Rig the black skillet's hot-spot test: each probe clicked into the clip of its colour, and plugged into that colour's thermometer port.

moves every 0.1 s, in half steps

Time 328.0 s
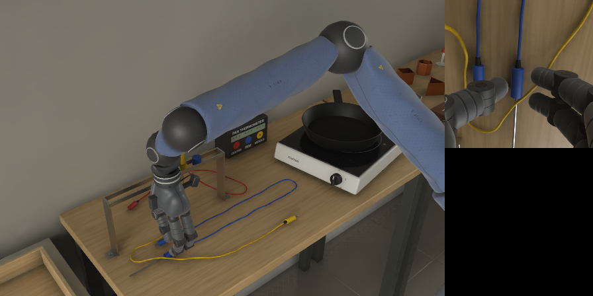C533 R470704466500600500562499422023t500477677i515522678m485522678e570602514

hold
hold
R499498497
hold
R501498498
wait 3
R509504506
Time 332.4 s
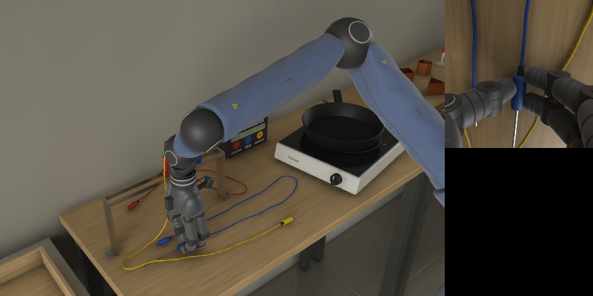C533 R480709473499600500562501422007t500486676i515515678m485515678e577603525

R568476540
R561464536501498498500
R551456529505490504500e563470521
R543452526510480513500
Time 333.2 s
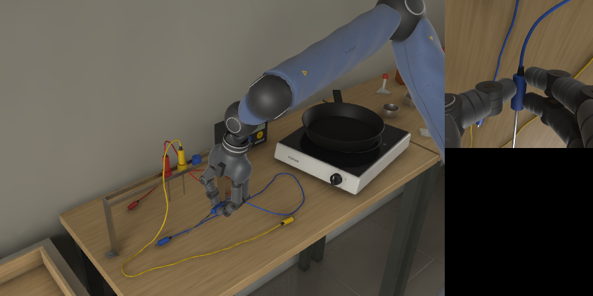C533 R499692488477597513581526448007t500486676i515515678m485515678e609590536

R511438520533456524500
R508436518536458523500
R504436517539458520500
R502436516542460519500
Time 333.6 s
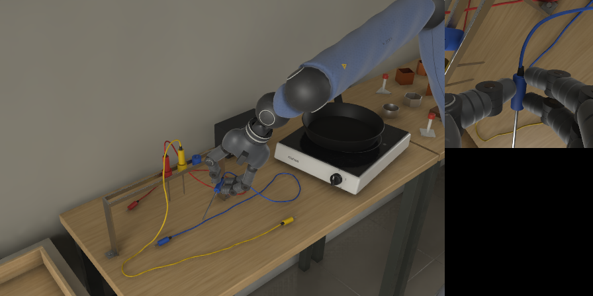C533 R500680492458587524586547480007t500486676i515515678m485515678e624582534

R498436514544462520500e555476486
R496438516544464518500e552478484
R496438516548466515500e541484491
R492440514550468514500e518504514
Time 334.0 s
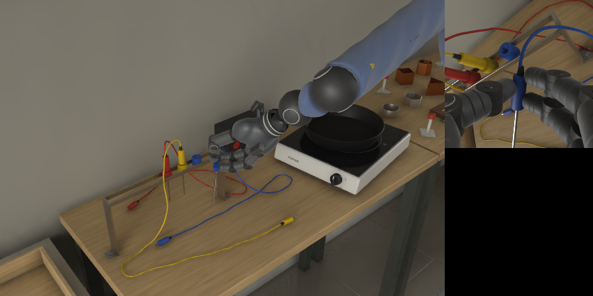C533 R499666497438570535579558522007t500486676i515515678m485515678e635577530

R491442511552472515500e509508515
R490446513553474513500e513498499
R490446509556476512500e514488486
R491448507557480513500e508486481
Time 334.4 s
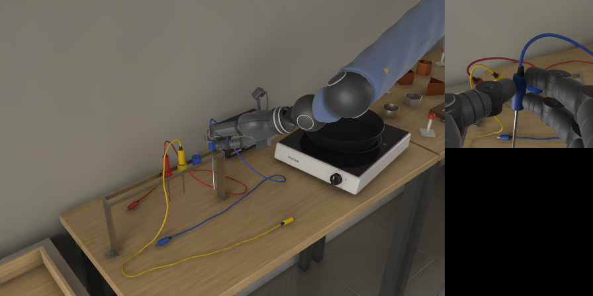C533 R496652500422545544562546563007t500486676i515515678m485515678e638576530

R490454509557484513500e498486478
R488458508558486511500e492488477
R491464507560490511500e482486471
R492468503558492511500e474486468
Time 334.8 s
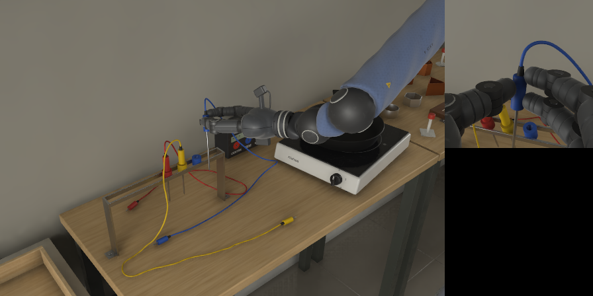C533 R494643503415522548552523582007t500486676i515515678m485515678e637573524

R493476501549496507500e473488470
R495482502535498505500e476494475
R498490499518500503500e484498487
Rt500530483i500475488m500474488e493500497
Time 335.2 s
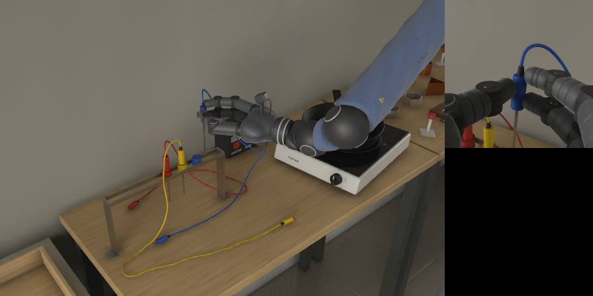C533 R492638504413501549549497587007t500486676i515515678m485515678e633571519

R501498498501500503500t500525487i500479491m500478491
Rm500479491
hold
hold
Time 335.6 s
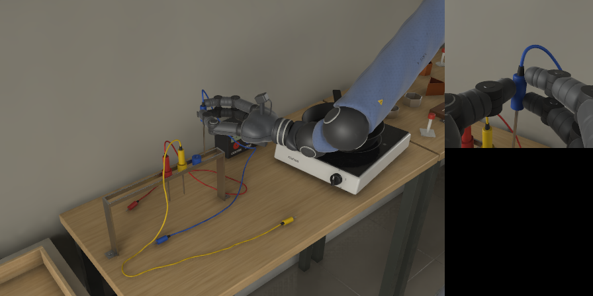C533 R492638504413500549549498587007t500486676i515515678m485515678e632571519

hold
R496496498
R488496502
R485498505
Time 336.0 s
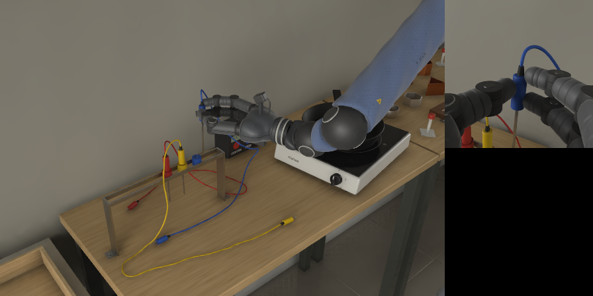C533 R491638504413500549549498587007t500486676i515515678m485515678e632571519

R483502506
R485502505502500501500
R488504504
R493506501
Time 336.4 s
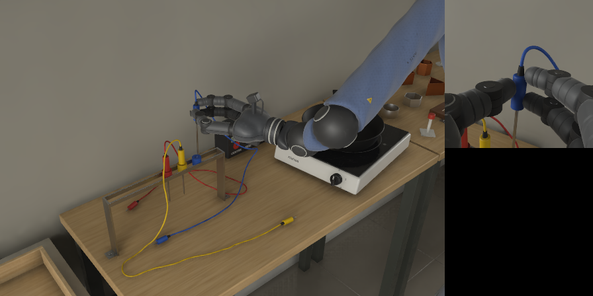C533 R488639506413500549549497587007t500486676i515515678m485515678e629573521

R496506498
R499510497
R502512496
hold
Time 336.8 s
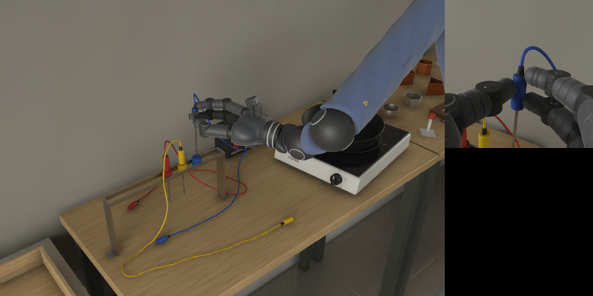C533 R487641507413500549549497587007t500486676i515515678m485515678e627574521

hold
hold
hold
hold
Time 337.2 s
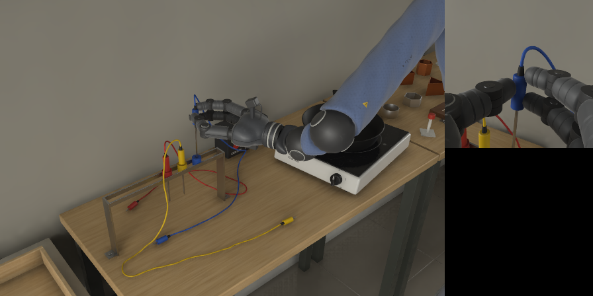C533 R487642507413500549549497587007t500486676i515515678m485515678e627573521

hold
hold
R500512496e491500494
R500528496
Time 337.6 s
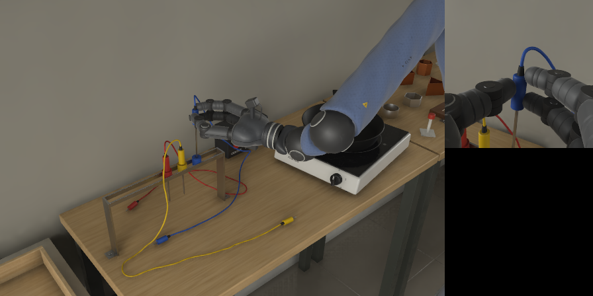C533 R487643507413500549549497587007t500486676i515515678m485515678e626573520

R499546497
R498558499
R497566497
R499562497e438508473
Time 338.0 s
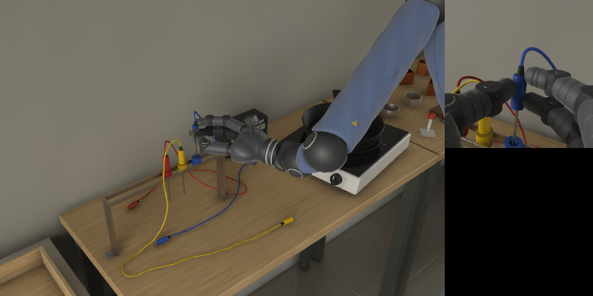C533 R487653507413500549549497587007t500486676i515515678m485515678e616575517

R500554496t500528485i500475488m500475488e446504467
R500548496t500531483i500473487m500473487e458496455
R500538496t500534480i500470485m500470485e468492450
R502528496e475492455
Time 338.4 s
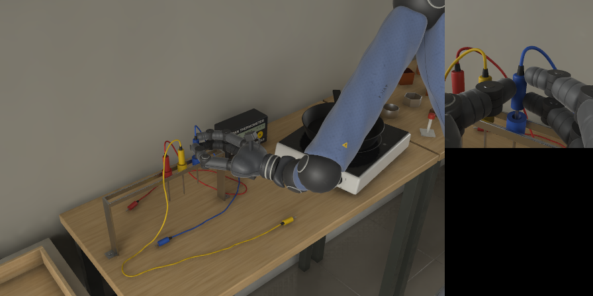C533 R487664507413499549549497587007t500486676i515515678m485515678e607574507

R501522498e481496473
R501516498e485502490
R501512498
R500510496
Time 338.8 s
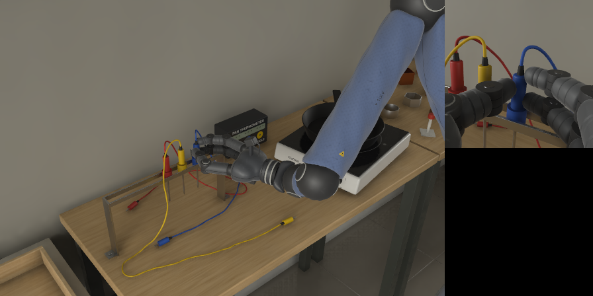C533 R487667507413499549549497587007t500486676i515515678m485515678e604573503

hold
hold
R500500496
R500494496499500497500
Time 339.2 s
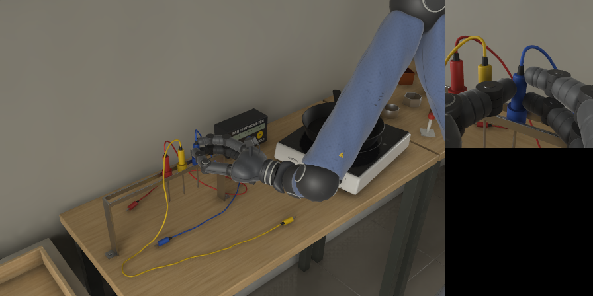C533 R487667507413499549549497587007t500486676i515515678m485515678e604573502

R500490496
R502490496
R502490496
hold
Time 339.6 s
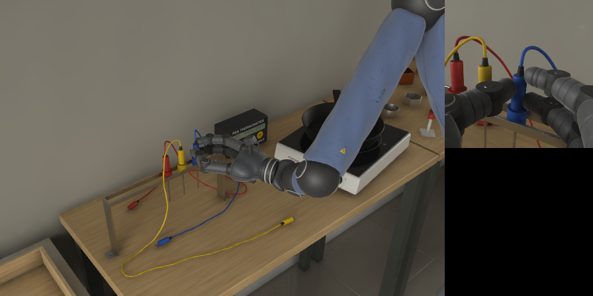C533 R487666507413501549549497587007t500486676i515515678m485515678e606573504

hold
hold
Rt500527486i500478490m500477490
R502494494t500509496i500492497m500492497
R504494495t500499500i500501500m500501500
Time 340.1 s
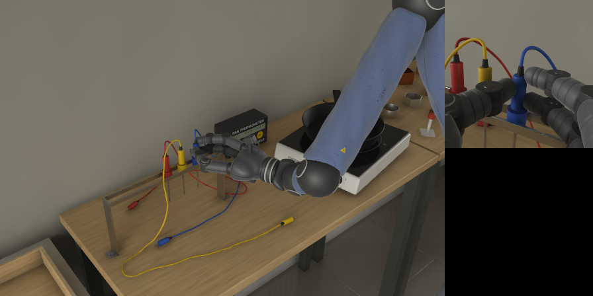C533 R487666507413500549549497587007t500485676i515515678m485515678e606573504

R504494495t500498500i500502500m500502500
Rt500497500i500503500m500503500
Rt500496500i500505500m500504500
Rt500494501i500506500m500505500
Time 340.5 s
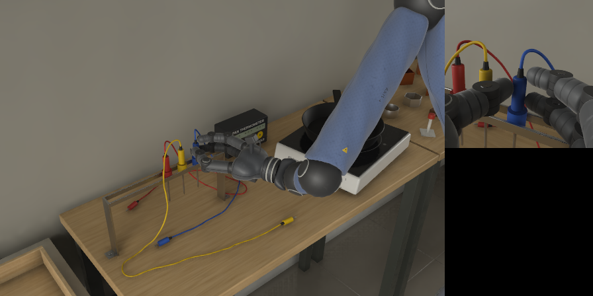C533 R487665506413500549549497587014t500482676i515518678m485518679e607573504

Ri500504500
hold
Rt500498500
R507498494
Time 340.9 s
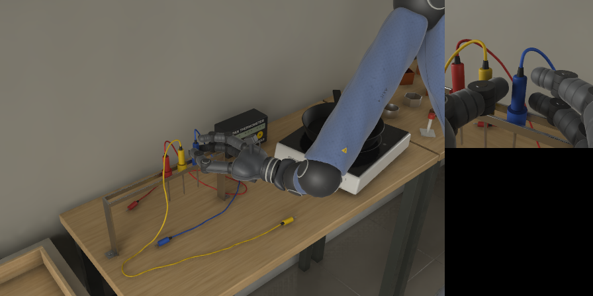C533 R487665507413500549549497587022t500477677i515522678m485522679e606573504

R515498489
R525498482
R534498475e505478446
R535496478e512472429
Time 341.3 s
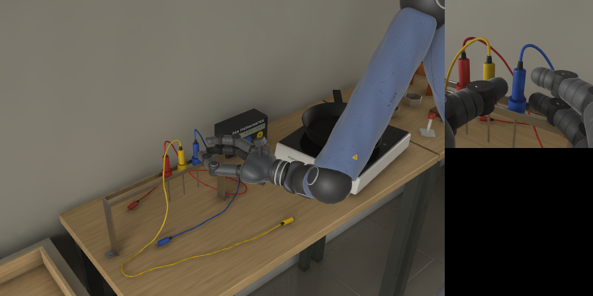C533 R493665503413500549549497587023t500477677i515522678m485522679e608570497

R527496481502500496500e519476447
R516498492500502494500e524486484
R509500499e520494510
R504498500500500496500e518500520
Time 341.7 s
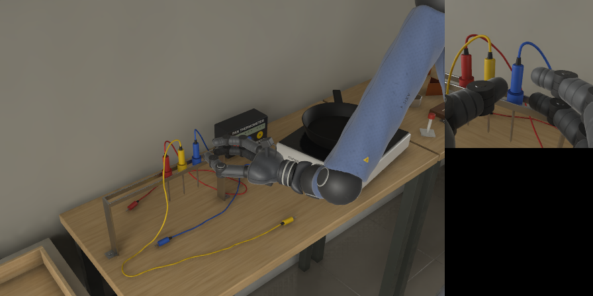C533 R497666502413503549549496587023t500477677i515522678m485522679e612566490

Re510500517
hold
hold
hold
Rt500496502i500503501m500503501
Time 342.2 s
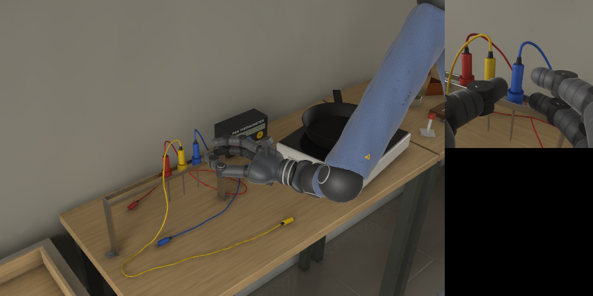C533 R497665502413503549549495587023t500477677i515522678m485522679e613566491

Rt500480506i500520505m500520505
Rt500458506i500539505m500543505
Rt500443500i500557500m500558499
Rt500451494i500550495
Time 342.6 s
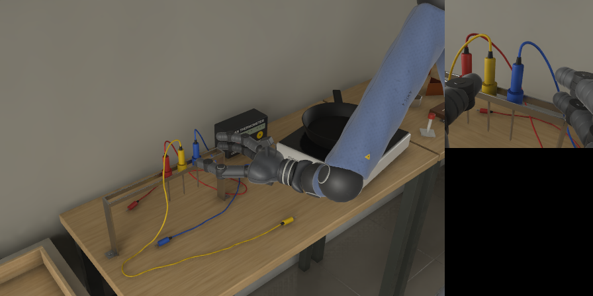C533 R497665502413503549549495587101t500437684i515559684m485561684e613566491

Rt500471493m500529494
Rm500513496
hold
hold
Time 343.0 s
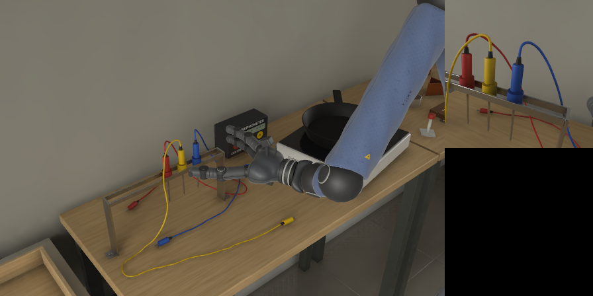C533 R497665502413503549549495587153t500409677i515589679m485589679e613566491

R508500497501500492500t500508500i500492500m500492500
R515506495502500479500t500512500i500489500m500488500
R523508496502498468500t500511500i500490500m500489500
R525512493504496458500t500509499i500490499m500490499
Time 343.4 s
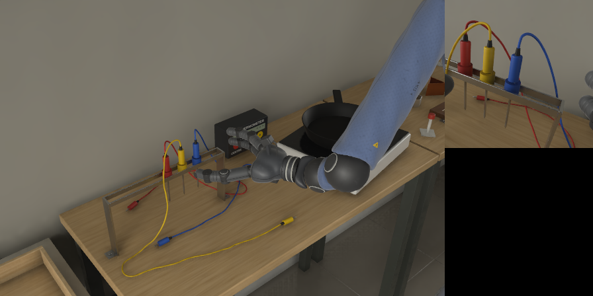C533 R499667502414511550549489587140t500418677i515580679m485580679e622566501

R528516490504492454500t500507499i500490499m500489499e573532623
R531520487502490453500t500506500i500490500m500489500e553554640
R536524491501490455500t500506500i500489500m500488500e542560629
R539526490501488455500t500507500i500488500m500487500e542544588
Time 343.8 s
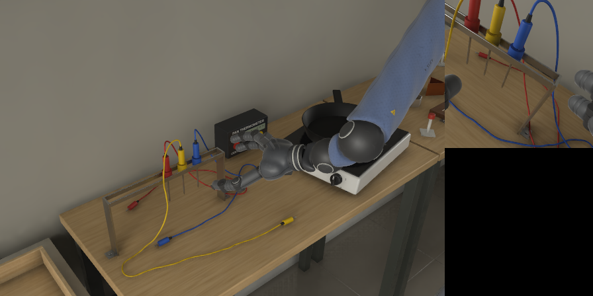C533 R506673500421541545535470589116t500428677i515567678m485565678e634574525

R540526486501486455500t500508500i500489500m500488500e542526556
R541528484498486456500t500508500i500489500m500488500e535522547
R542532487498484456500t500508500i500488500m500488498e515540564
R543536489498482456500t500509500i500488497m500488493e505548567
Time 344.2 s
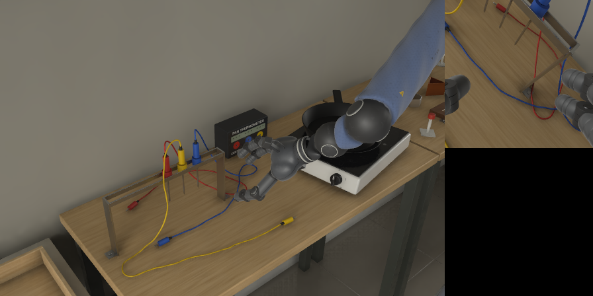C533 R516680497433564538514461591092t500437677i515553678m485550678e640580536

R542538491496482457500t500509500i500488492m500488488
R541536489496482457500t500510500i500488486m500487485
R542538487495480459500t500509499i500488485m500489489
R539542488493478458500t500512492i500490490m500490494
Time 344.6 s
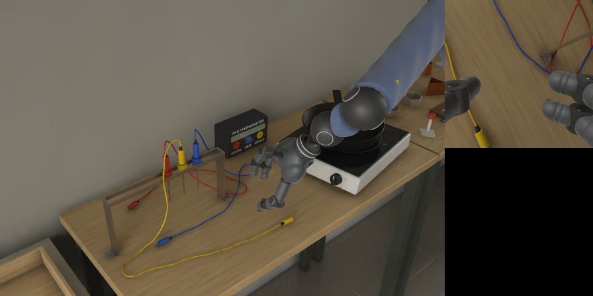C533 R524688496449581529492462592066t500448677i515538667m485535664e641585544

R538544492492478460500t500512487i500490495m500491498
R536544491490478461500t500512484i500491499m500494500e488522523
R534546490490476461500t500511489i500494500m500495500e483522521
R530544491487474462500t500509495i500495500m500497500e476524523
